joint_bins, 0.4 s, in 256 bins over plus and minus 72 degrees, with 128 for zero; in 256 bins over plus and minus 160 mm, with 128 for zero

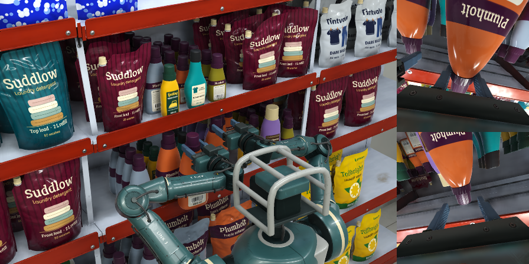R joints 120 37 -68 125 41 -101 74, 446 -124 1291, 100 -4 1, 4 100 1, 67. L joints 134 22 -77 124 47 -107 90, 396 38 1286, 100 1 4, -1 100 0, 49. Torso joints 284. Base. Camera -830 854 2121, 73 -50 -47, -56 -83 0

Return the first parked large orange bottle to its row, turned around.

125 127 124 118 123 138 125 155 128 128 128 128 128 128 128 91 127 128 128 128
